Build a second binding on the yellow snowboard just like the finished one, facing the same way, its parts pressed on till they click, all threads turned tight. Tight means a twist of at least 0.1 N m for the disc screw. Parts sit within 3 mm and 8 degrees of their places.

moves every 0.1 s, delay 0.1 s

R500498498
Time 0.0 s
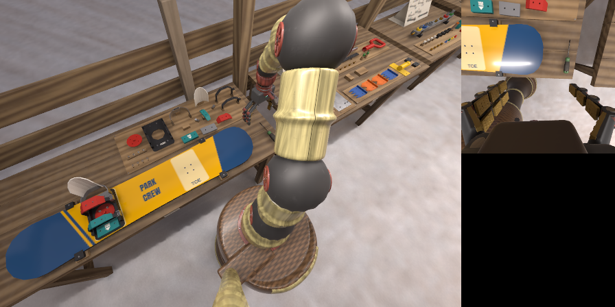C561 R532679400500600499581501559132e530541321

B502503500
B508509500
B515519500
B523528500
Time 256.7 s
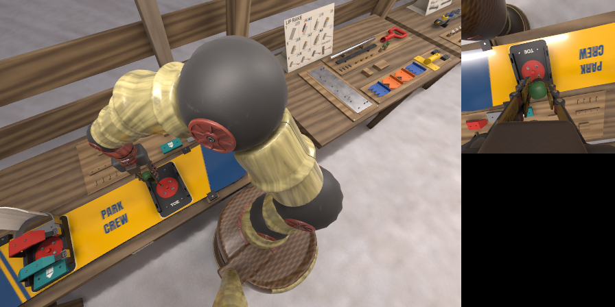C561 R421666316500600500408500461032e500535286

R494502499501542500500
R493501500501551500500
R493501501501549500500
R497501501501531501500
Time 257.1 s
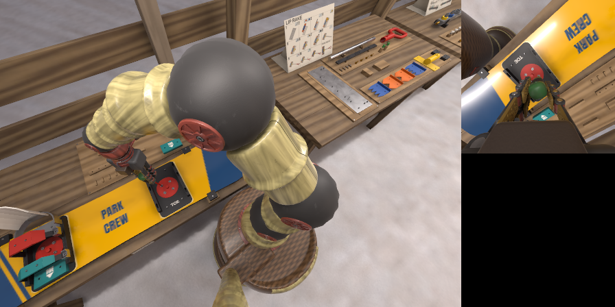C561 R418667316501600499402501518032e498536287

R500501500501512501500
R502501500
hold
R501501501501503500500
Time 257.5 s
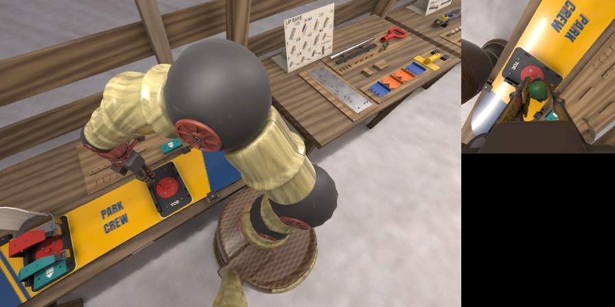C561 R417667316500600500407501536032e497536287

R499501501501515500500
R497501501501527501500
R497501502501534501500
R497500503500533501500
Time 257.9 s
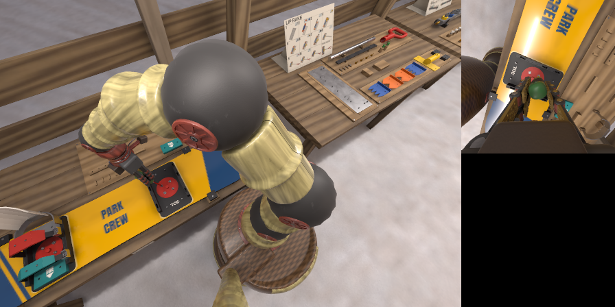C561 R416667316501600500420501560032e496536287

R499500502500521501500
hold
hold
R501500500500502501500
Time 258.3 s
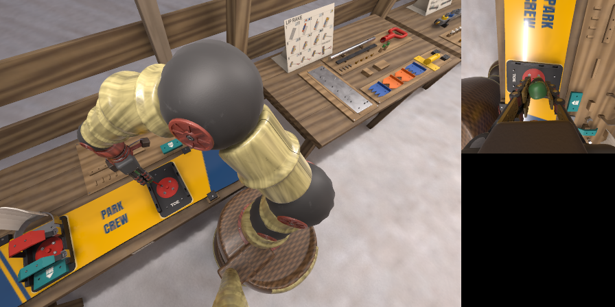C561 R415667317501600500436501577032e495537287

hold
hold
R500500502500515501500
R499500504500529501500
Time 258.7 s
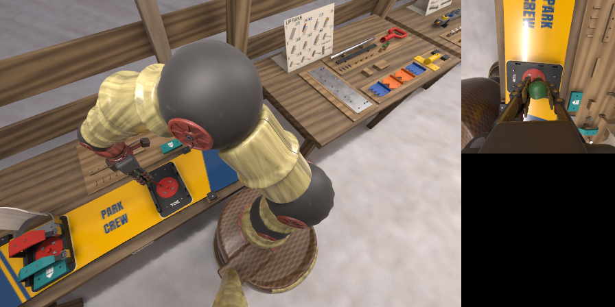C561 R415667317501600500439501579032e495537288

R498500505500536501500
R498501505501535501500
R499500503501522501500
R500500501501509501500
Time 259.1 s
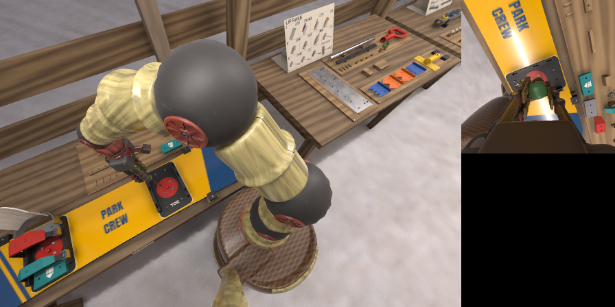C561 R414667319501600499481501598032e494537289

R501500500
hold
R501500500500501501500
R501500499500498501500
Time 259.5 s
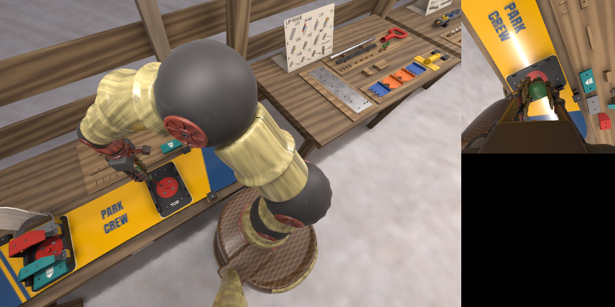C561 R414667319501600500484500599032e494537289

R501498498501496501500
R501491499501497501500
R501485499500497501500
R502487498500488500500
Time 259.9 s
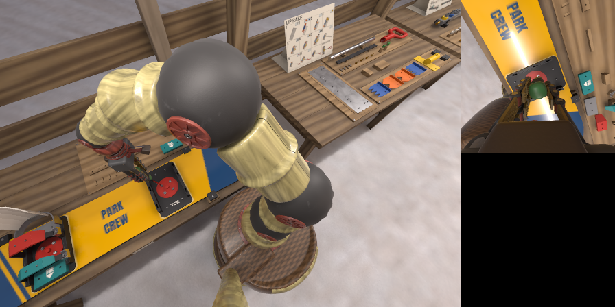C561 R414666319501600500480500598032e495537288

R505494495500476500500
R509499489500463500500
R513499483500453500500
R517499480500448500500
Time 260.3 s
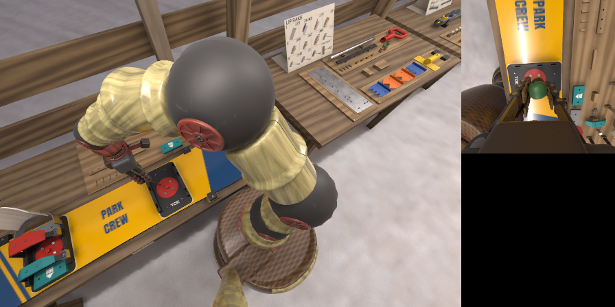C561 R416664316500600500441500581032e498535286

R518498482500447500500
R518499484500448500500
R517499487500448499500
R515499493500448499500
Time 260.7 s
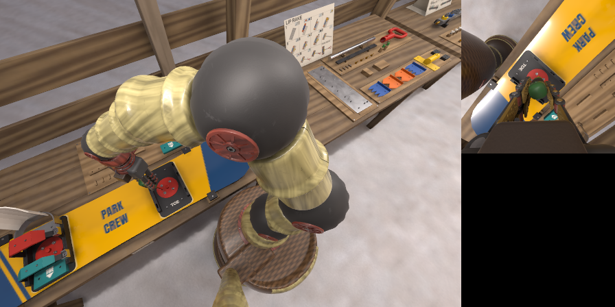C561 R423664308500600500401500516032e504534283

R511499500500451500500
R507499502500469500500
hold
hold
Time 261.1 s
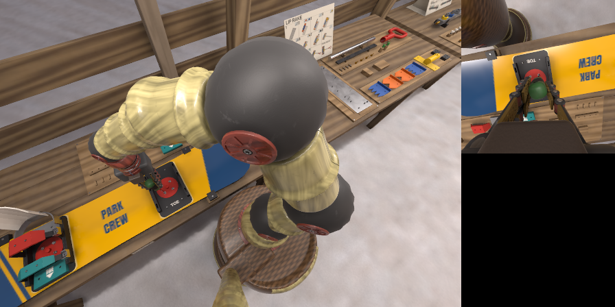C561 R427664308500600500408500460032e508533282

R501498499500500500500
hold
hold
R501499500
R500501500500499500500
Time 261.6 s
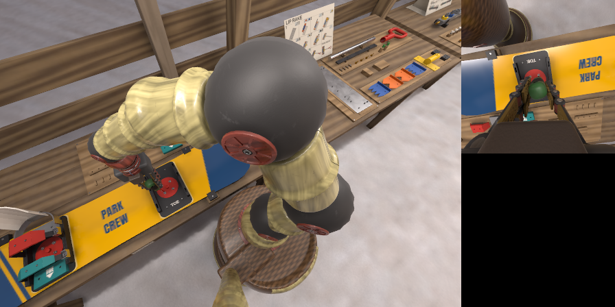C561 R427664308500600500408500460032e508533282

R501504500
R501505500500503501500
R498503499500522501500
R494501499500542501500
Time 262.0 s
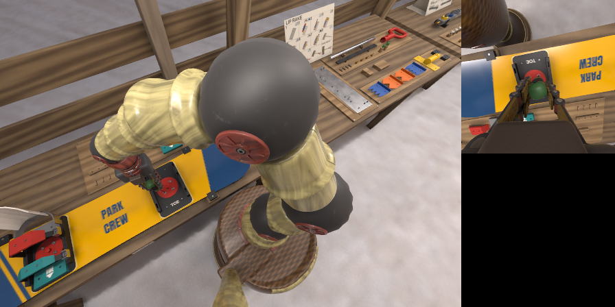C561 R426666308500600500406500465032e506533283

R492501499500552500500
R492501501500554501500
R493501503501554501500
R494500505501554501500
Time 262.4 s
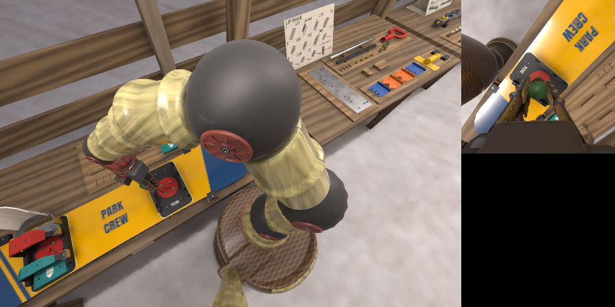C561 R423666308501600500408501538032e503534283

R495500506501554501500
R496500508501554501500
R497500509501554501500
R499500509501554501500
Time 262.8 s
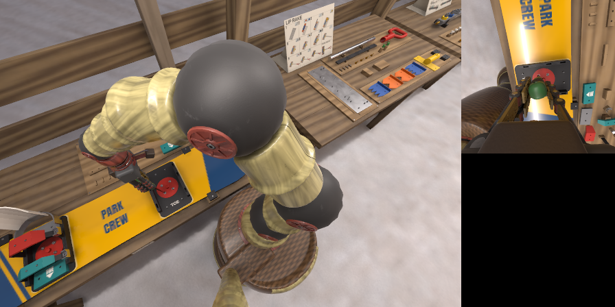C561 R420666310501600499454501589032e500535285

R501500509501554501500
R503500509501554501500
R505500509501554501500
R506500508502550501500
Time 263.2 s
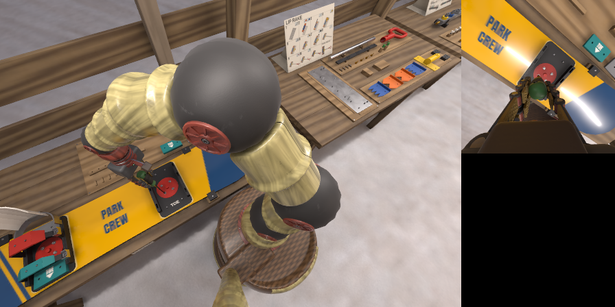C561 R420666314501600499541501591032e499535286

R504500505502531501500
R502500502501512501500
hold
R501500500501500501500
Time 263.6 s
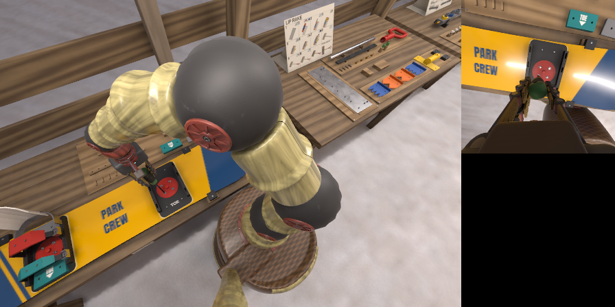C561 R420666316501600499572500569032e499535286

R501500500501499501500
R501499500501497501500
R501497500501495501500
R501491500501496501500
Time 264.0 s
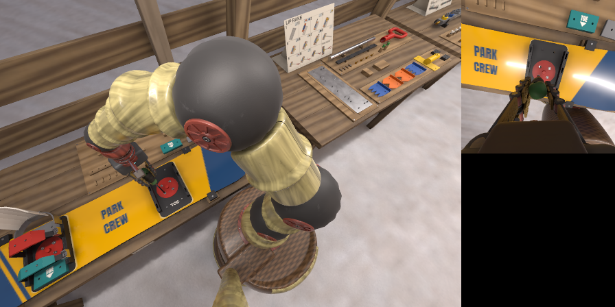C561 R420666316501600499570500571032e499535286

R501485500501496501500
R501487498501488501500
R500494496500476500500
R499499493500461499500
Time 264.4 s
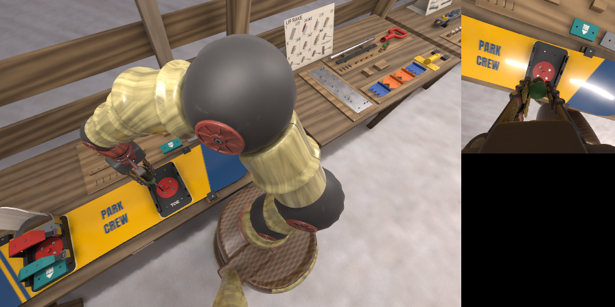C561 R420662315500600500559500581032e502534285

R498499491500450500500
R500498490500445500500
R503498490500444500500
R505499491500444500500
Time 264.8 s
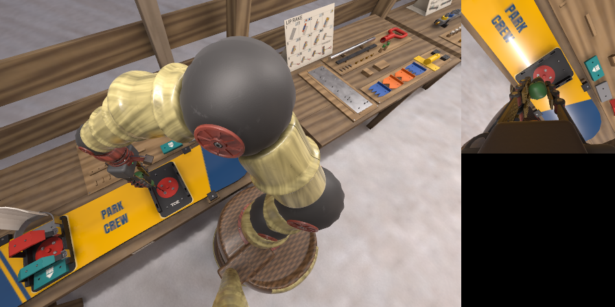C561 R420663311500600500489500599032e502534284

R506499491500444500500
R508499492500444500500
R509498494500444500500
R510498496500444500500
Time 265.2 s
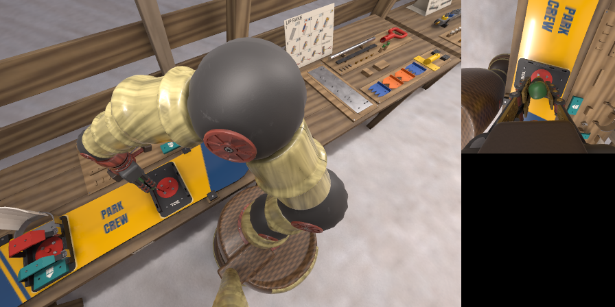C561 R422663308500600500419500558032e504534283

R511499498500443500500
R511499500500443500500
R510498502500448500500
R507498501500467500500
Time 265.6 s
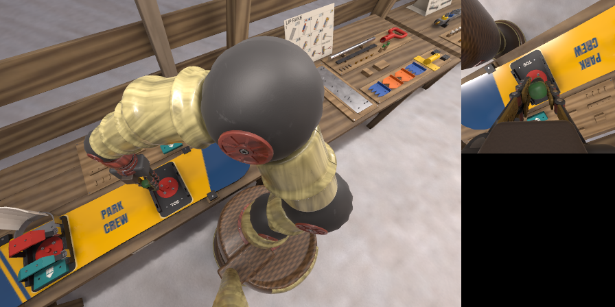C561 R426663308500600500402500478032e507533282

hold
R502498499501498500500
hold
hold
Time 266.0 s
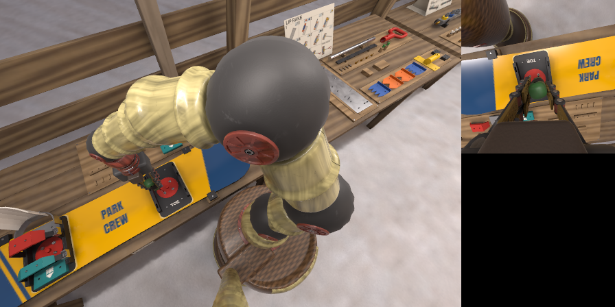C561 R427663308500600500409500460032e508533282

R499501500
R497504499
R498506499
R500506499500503500500
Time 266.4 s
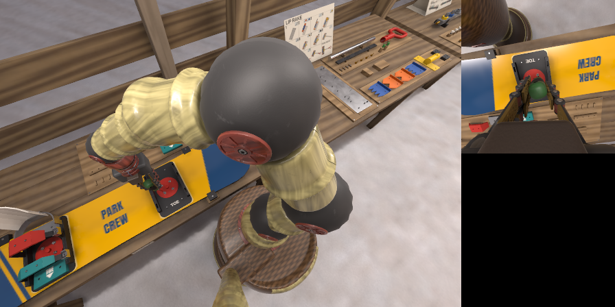C561 R426664308500600500408500460032e506533282

R498503499499522501500
R495502500499542501500
R493502502499552501500
R492502503500554500500
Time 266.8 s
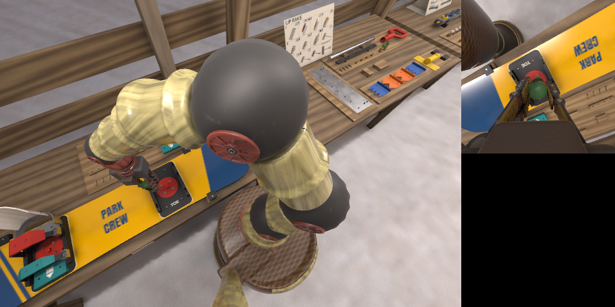C561 R423666308500600500400500500032e504534283

R493502505500554500500
R495502507501554501500
R498502508501554501500
R499502509501554501500
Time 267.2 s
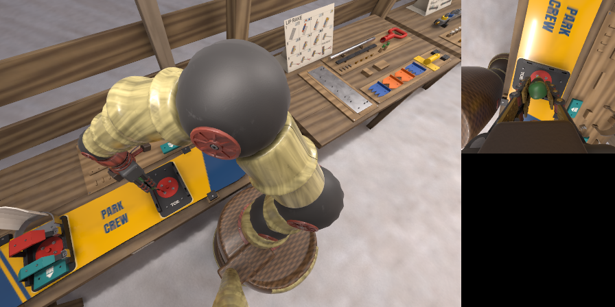C561 R420665310501600499430501571032e501535284

R501502509501554501500
R502502510501554500500
R504502510501554500500
R506502509501554500500
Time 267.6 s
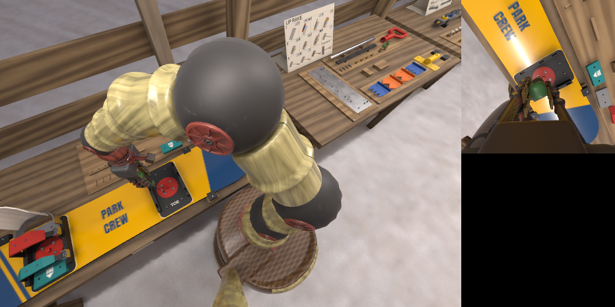C561 R419665313500600499492501600032e500535286

R509502508501554499500
R510502507501550499500
R508502504501532499500
hold
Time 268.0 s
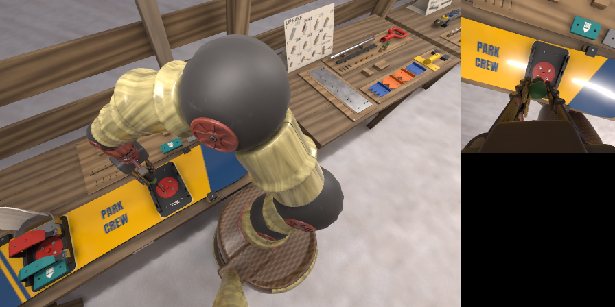C561 R421665317498600499569502572032e501535286

hold
R503502499501500498500
hold
hold
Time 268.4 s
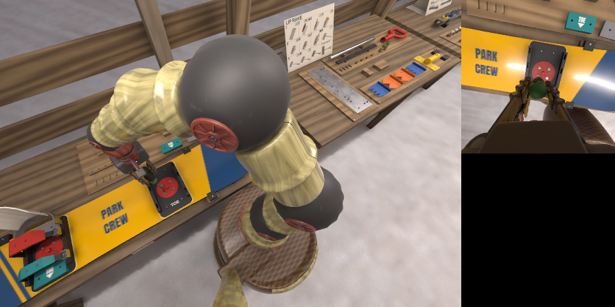C561 R421665317499600500572501569032e501535286

R504498500
R503495499500496499500
R499494497500478500500
R497495494501458500500
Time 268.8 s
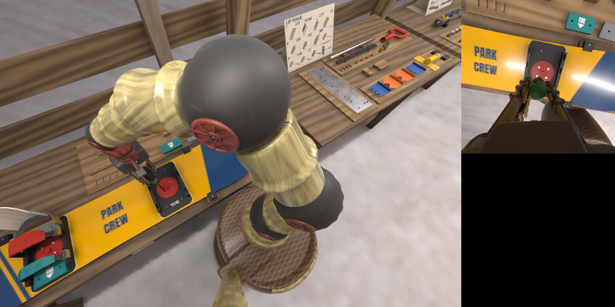C561 R421665316500600500567500574032e501535286

R496497492501449500500
R497498491500447500500
R499498491500447500500
R501498491500447500500
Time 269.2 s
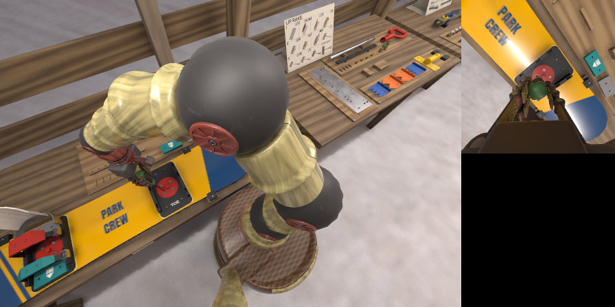C561 R419664313500600500498500600032e501535285

R504498491500447500500
R505498491500447500500
R506498492500447500500
R508498493500447500500
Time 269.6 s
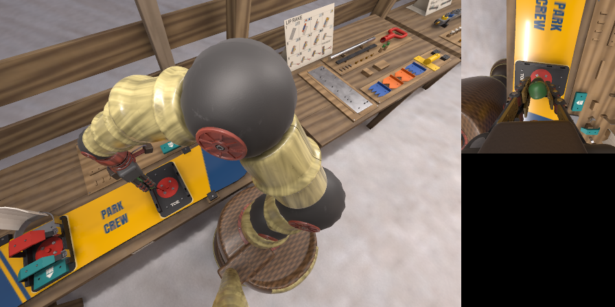C561 R420664309500600500428500569032e502534284

R509498495500447500500
R510498496500446500500
R511499498500446500500
R510499500500450500500
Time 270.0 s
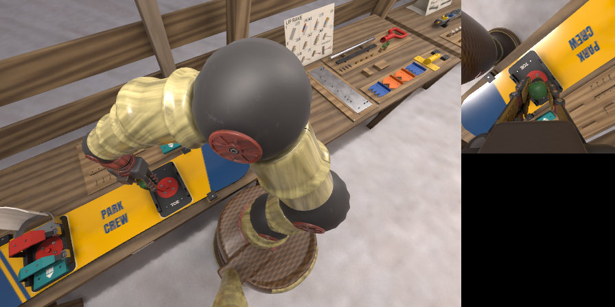C561 R424664307500600500400500496032e505533283

R507502500500469500500
R502505500500493500500
R497504499500520500500
R493501500500542500500
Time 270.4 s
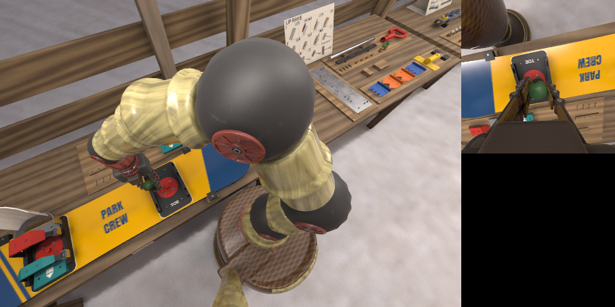C561 R425666307500600499406500465032e505533283

R492501501500552501500
R493501503500554501500
R494501505501554502500
R495501507501554502500
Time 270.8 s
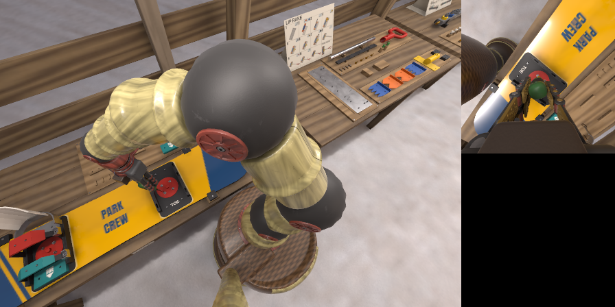C561 R421666308501600499408501538032e502534284

R496501508501554501500
R497501509501554501500
R499501509501555501500
R501501510501555501500
